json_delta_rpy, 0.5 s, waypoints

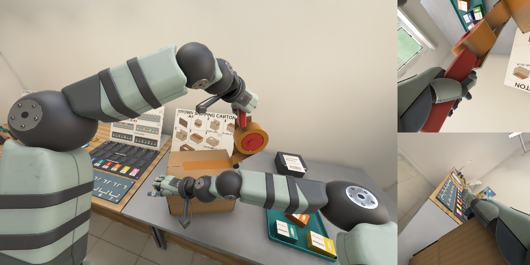R 380 230 133, 8 36 -93, 17 91 37, 0, tips 54 80 67, 19 68 88, 4 71 93, -11 66 89. L 594 21 434, 95 12 -28, 2 89 45, 0, tips 48 -53 86, 17 -30 91, 4 -21 66, -6 -17 63. Base. Head 17 32. Camera 139 27 586, 81 25 -53, 30 -95 0

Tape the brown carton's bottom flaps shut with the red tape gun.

{"right": {"position": {"x": 1.5, "y": -1.8, "z": -5.7}, "rotation": {"roll": -0.1, "pitch": 0.6, "yaw": -0.3}, "thumb": {"thumb_x": -0.2, "thumb_y": -0.5, "thumb_z": -0.4}, "index": {"index_x": 0.0, "index_y": -0.1, "index_z": 0.0}, "middle": {"middle_x": 0.0, "middle_y": 0.0, "middle_z": -0.1}, "ring": {"ring_x": -0.2, "ring_y": -1.5, "ring_z": 0.0}}, "left": {"position": {"x": -20.7, "y": 60.5, "z": -15.7}, "rotation": {"roll": -9.9, "pitch": -2.8, "yaw": 0.1}, "thumb": {"thumb_x": -5.6, "thumb_y": -10.0, "thumb_z": -6.1}, "index": {"index_x": 0.0, "index_y": 2.7, "index_z": -2.1}, "middle": {"middle_x": 0.3, "middle_y": 0.4, "middle_z": -5.5}, "ring": {"ring_x": 1.0, "ring_y": 1.1, "ring_z": -6.2}}, "base": {"forward": 0.0, "left": -0.2, "turn_left": 0.0}}
